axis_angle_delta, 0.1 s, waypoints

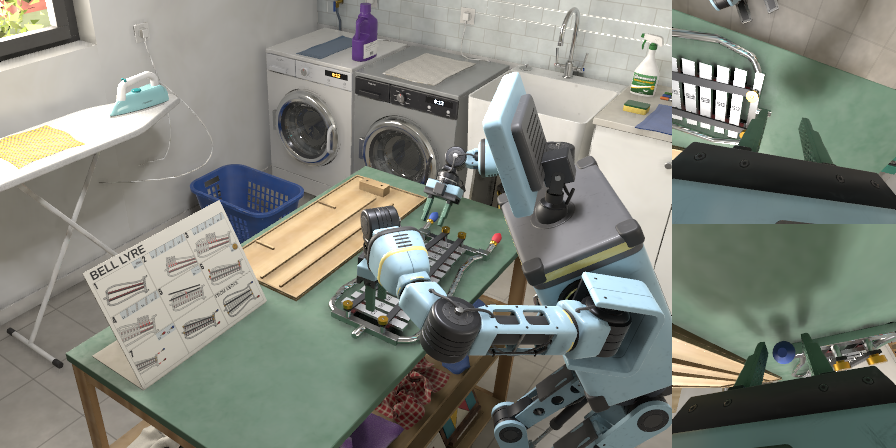R 315 -536 30, 35 53 -77, -83 56 1, 48. L 513 68 167, 1 0 -100, 51 86 0, 44. Base. Camera 575 1359 1145, 2 -86 -51, -100 -3 0

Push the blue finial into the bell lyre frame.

right position: 0.0 0.0 0.0; gripper: 6.0
left position: 0.0 0.0 0.0; rotation: 0.05 -0.02 1.00 0.5
base: 0.0 0.0 0.0
